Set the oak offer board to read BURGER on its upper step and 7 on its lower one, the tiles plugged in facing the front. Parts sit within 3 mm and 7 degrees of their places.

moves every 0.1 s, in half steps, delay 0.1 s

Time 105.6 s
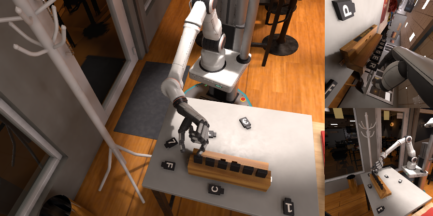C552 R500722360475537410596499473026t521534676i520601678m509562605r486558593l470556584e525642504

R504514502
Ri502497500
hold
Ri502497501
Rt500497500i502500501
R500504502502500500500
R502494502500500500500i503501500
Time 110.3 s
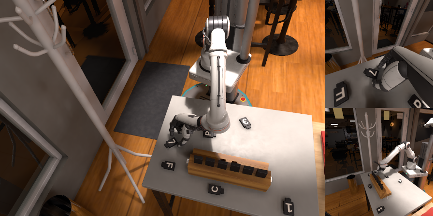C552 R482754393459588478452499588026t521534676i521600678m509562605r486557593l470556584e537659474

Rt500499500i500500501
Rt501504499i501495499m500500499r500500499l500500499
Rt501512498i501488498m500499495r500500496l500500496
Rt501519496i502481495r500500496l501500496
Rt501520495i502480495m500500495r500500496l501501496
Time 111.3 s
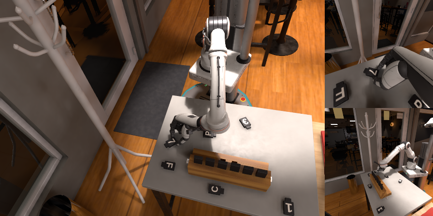C552 R482752392459588478452499588014t522542676i522593677m509561594r486558584l470558576e537658475

R500472504m500501496r499501496l500501497
R500470502
R500474502m500502498r500502498l500501498
R500484502
hold
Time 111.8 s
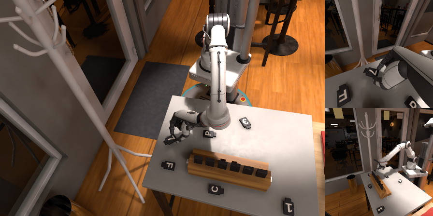C552 R482746393459589478452499588015t522542676i522593677m509563590r486560580l469559572e537656477

hold
hold
R504496504498504496500
R508494504494506492500
R518488502486510484500
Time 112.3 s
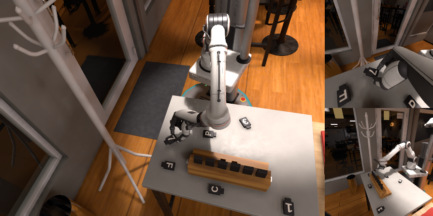C552 R483746393461589478454502589015t522542676i522593677m509564590r486560580l469559572e537656477

R526484501479516475500
R536478501473524465500
R546476499469528455500
R554474499465532447500
R556474496462536443500
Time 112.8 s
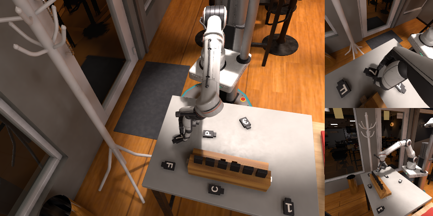C552 R495741391485590460483537591015t522542676i522593677m509564590r486560580l469559572e533650486

R558476494462538441500
R560476490462538441500
R564476486462540441500
R564478482464542441500
R563482478466542443500
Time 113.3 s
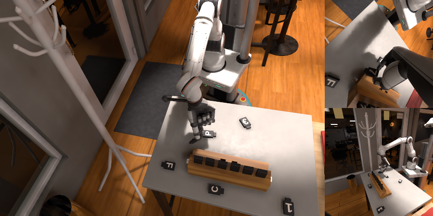C552 R514735385508573433543559569015t522542676i522593677m509564590r486560580l469559572e531643500

R561484476467542447500
R559486474469542451500
R557488472473542455500
R555490470477542459500
R551492471479540463500
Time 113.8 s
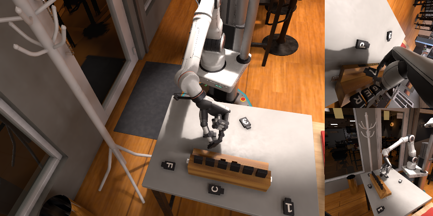C552 R530730375502551414587542527015t522542676i522593677m509564590r486560580l469559572e533639509

R551494471481540465500
R547498471485540466500
R545500471487538468500
R545504471491536470500
R541510471495534472500
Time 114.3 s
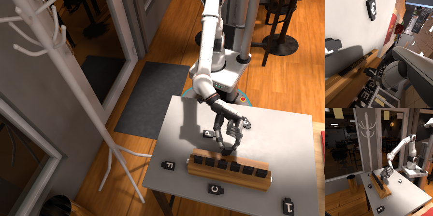C552 R540730366484543411598517490015t522542676i522593677m509564590r486560580l469559572e537638511

R533512477497528478500
R526512485500520482500
R518510494500512488500
R512508498500508492500
hold
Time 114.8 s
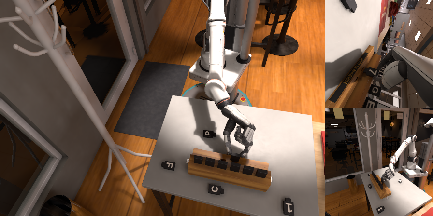C552 R547734361473548416595499469015t522542676i522593677m509564590r486560580l469559572e540639507

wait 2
R500498502
hold
R498502500
R498504500498498500500
R498504500
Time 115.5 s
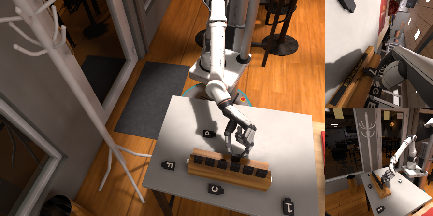C552 R547734361473547416595499469015t522542676i522593677m509564590r486560580l469559572e540639506

R498502502
R498504502
R498508504
R498510504500500498500
R498508504500500496500
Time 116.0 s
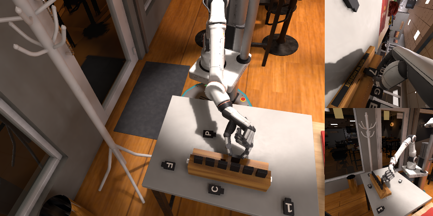C552 R547736361474547416595499470015t522542676i522593677m509564590r486560580l469559572e539640505

R496510502
R496512502500500498500
R496512502500500498500
R498514504
R498516502
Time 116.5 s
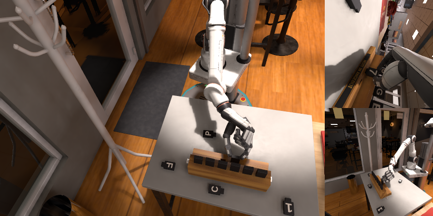C552 R547738361475547415595496470015t520542676i521593677m509564590r486560580l469559572e539640504

R498516502
R498516502
R498516504
hold
hold
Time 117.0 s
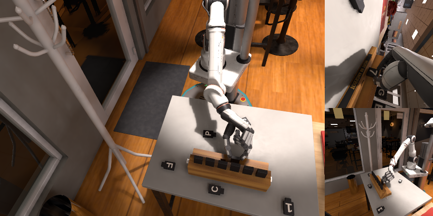C552 R547740361475547415595496470015t519542676i521593677m509564590r486560580l469559572e539641502

hold
R498508502t502511497i502489497
R500502502500500500500t501500500i500499500
R500500502t500499500i500501500
R500494500t500499500i500501500
R500486500t500498500i500502500
R500478502498500502500t500498500i500502500
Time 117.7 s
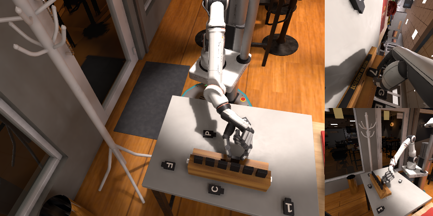C552 R547739361475547415595495470019t520540676i521595677m509564590r486560580l469559572e539640503

R502472508498494510500t501492500i500506500m500499506r500500504l501498505
R504472514496484518500i500504501m500498510r500498505l500498505
R507478522495472528500t501495501i500503501m500498510r500496506l501497508
R509488530495462540500t501498501m499500508r500498507l500499505
R509494538495456548500m500500503r500499506l500500504
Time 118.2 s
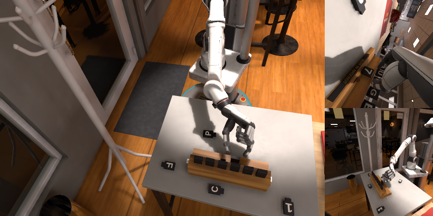C552 R549733364481539410598512485028t520532676i521601678m509561600r486557586l469556579e539638509

R509500542497452552500m500500503r500501505l501500502
R509506544500450556500m500500503r500500503l501500502
R509510544500450556500r500500503l501500502
R509510544500450556500l500500502
R509512544502448556500l500499502
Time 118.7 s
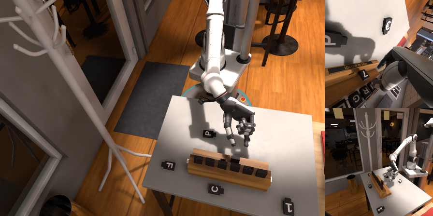C552 R553734375506532405576559525029t521531677i521601678m509561605r486557593l470556583e540637515

R509510544502450556500
R509508542502450556500
R509508542502448556500
R509508542501450554500
R509508542503450554500
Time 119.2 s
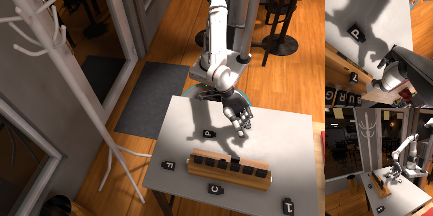C552 R557737386530540414523585548029t521531677i521601678m509561605r486557594l469555585e541636519

R511508542504448556500
R511506538503450554500
R513508540503448554500
R515506540503448554500
R515506538504448556500
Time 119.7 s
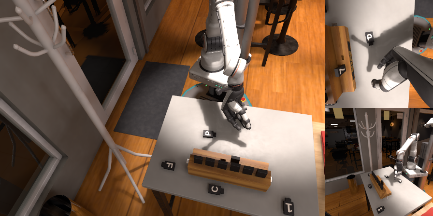C552 R561741399544563436450576541029t521531677i521601678m509561605r486557594l469555585e544635525

R515506536504450556500
R517508538504450556500
R517510538503450554500
R517512538503450552500
R515514536503452548500
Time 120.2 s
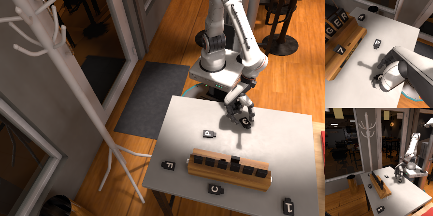C552 R564744409533583455409541509029t521531677i521601678m509561605r486557594l469555585e545635528

R513514534503456544500
R509512528503466536500
R507510520501474526500
R504506514500482518500
R502504510500488510500
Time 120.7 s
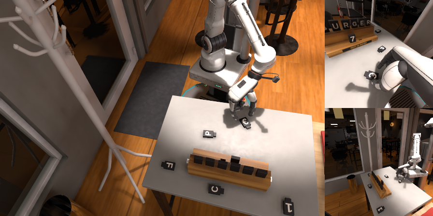C552 R567748418513593467404503472029t521531677i521601678m509561605r486557594l469555585e546634530

R502502504500494504500
hold
hold
R498498502
R498500502500502500500
R496508502
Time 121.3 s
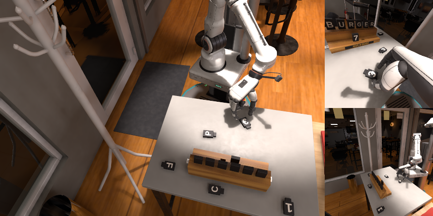C552 R567748418511594467405500468029t521531677i521601678m509561605r486557594l469555585e546634530

R496516502
R496518504
R498518502t500504500i500496500
R498516502i500496499l501500500
R498512502t501511498i501489498m500501498r500501497l501500498
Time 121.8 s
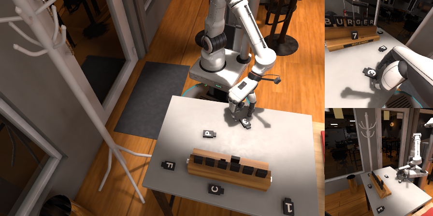C552 R567753419510594467405500469026t521533677i521600678m509561605r486557594l469555585e547635527

R498504502t500501500i500499500m500501501r499500500l501500500
Rt501507499i501494499m500500499r500500499l500500499
R498502500t500508498i501492498m500500495r500500496l500500496
Rt501515496i502484496m500500495l501501496
Rt501521494i502480494m500500495r500500496l501501496
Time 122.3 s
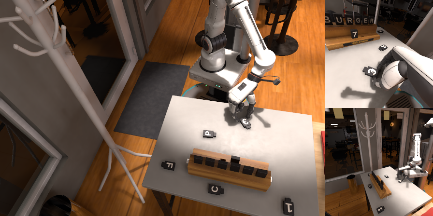C552 R567754419511594467405500469016t522540676i522593677m509562601r486557590l470556581e547635527

R498496500i502480494m500500496r500500496l501501497
R496488502t501521494m500500496r500501496l501501497
R498480502t502519495i503483495m500500496r500501496l500501497
R498474500t501511498i502490498m500500496r500501496l500501497
R498472500t500508499i501493499m500500496r499501496l500501497
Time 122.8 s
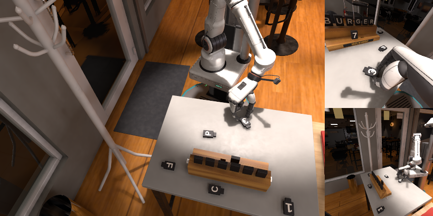C552 R566751419510594467405500469015t522541675i522592677m509562594r486558584l470557576e546634529

R498472502m500501496r499501497l500501497
R500478502r499502498
Rt501509498i501490498m500502498r500502498l500501498
hold
hold
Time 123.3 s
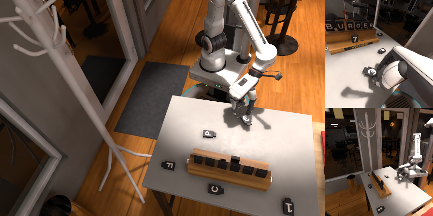C552 R567746419510594467405500469017t521540676i522593678m509564589r486560580l469559572e545634531

hold
hold
R498498500
R496498500
hold
R498498500
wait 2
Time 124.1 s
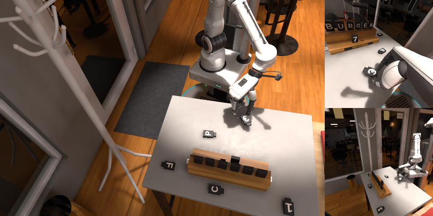C552 R566746418510594467405500469017t521540676i522593678m509564589r486560579l469559572e545634531

R496498500500506496500
R492498496500512490500
R486494490500518482500
R480492485499526474500t501511497i502488497r499501500
R473488479499536464500
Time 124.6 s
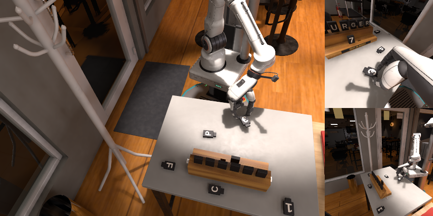C552 R564745416518592465402512483017t521540676i522593678m509564589r486560579l469559572e545634531

R471486475499544456500t501513497i502486497
R467484471499550450500t501516496i502484495
R467484469499554446500t502518495i503481494
R467484471498556444500t502521494i503479493
R467486473496554444500t502524493i503477493
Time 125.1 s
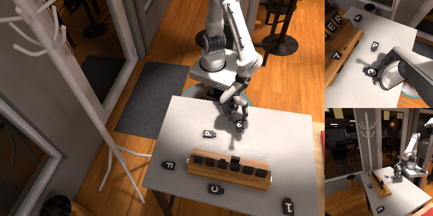C552 R557741407539577450422557527016t522540676i522592677m509564589r485561579l469559572e544634529

R467488473496554444500i503478493
R469488473496552444500
R471488473496552444500
R469486471494554444500
R471486469494554442500
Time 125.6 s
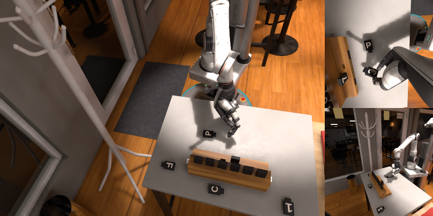C552 R549737397541552425484585550016t522541676i521592677m509564589r485561579l469559572e542635526

R475488469496552442500
R475490469496552442500
R477490469496552440500
R477488471494550442500
R477488471494550442500
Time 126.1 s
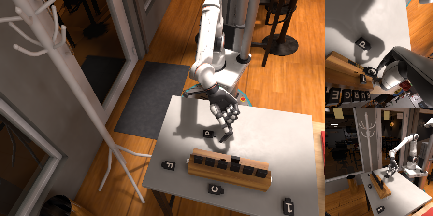C552 R541732386520532408555575538016t522541676i521592677m509564589r485561580l469559572e538636521

R479486471494550440500
R479486467494550438500
R483492464494548440500
R485496460494548438500
R493504460498544440500
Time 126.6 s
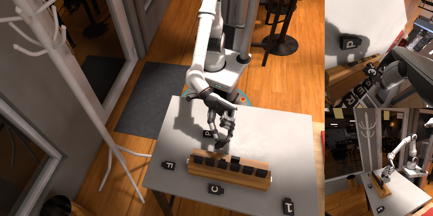C552 R533729374489527404596529497016t522541676i521592677m509564589r485561580l469559572e536637515

R501508462501538446500
R507512466501530456500
R509514474499524466500
R510510484499516476500
R510506494500508486500
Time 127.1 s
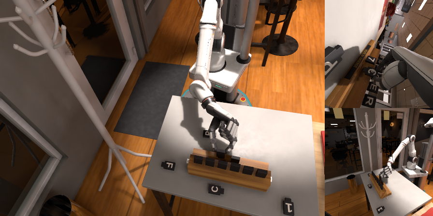C552 R532733365475536410595492470016t522541676i521592677m509564589r485561580l469559572e535639507

R506502498500504494500
Rt501520494i503480494
R502498504498498500500t500513497i502488497m500500499r500501499
Rt500509498i501491498
Ri502491498
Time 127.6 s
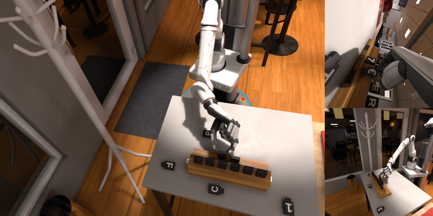C552 R533733365475536410594489469017t521540676i521592677m509564588r485561579l469559572e535640506

Rt501510498
Rm500500501
R502498502
R502496502
hold
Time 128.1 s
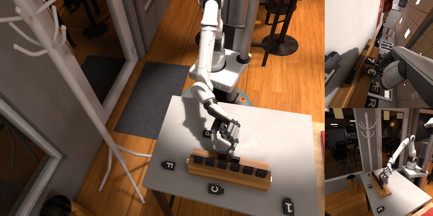C552 R533733365475536410594489469017t521540676i522592678m509564589r486561579l469559572e535640506

hold
R500498504
hold
R500500502500500498500
R500502502498498496500
R500504502
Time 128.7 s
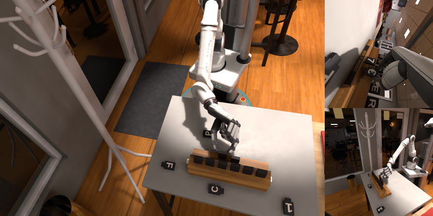C552 R534733365476536410594487470017t521540676i522592678m509564589r486561579l469559572e535640505

R498506502
R500506502
R500506502
R500506502
R498506502500500498500
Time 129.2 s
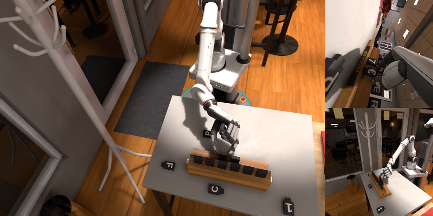C552 R534736365476536410595487470017t521540676i522592678m509564589r486561579l469559572e534640504

R498506504
R498508504500500498500t502511497i501489497
R496512504500500498500t503514497i501486497
R496512502500500498500t504516496i502484496
R498512502500500498500t504518495i503481494
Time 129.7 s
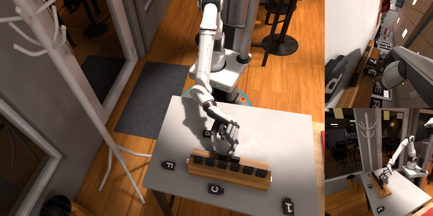C552 R534737365477535409594484470016t520541676i521593678m510564589r486561579l469559572e534641502

Rt505520494i504478493
Rt505522494i504476493
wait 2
R498502504t502511497i502488497
R500498504500500500500t500500499i501500500
R500496502t500499500i500501500
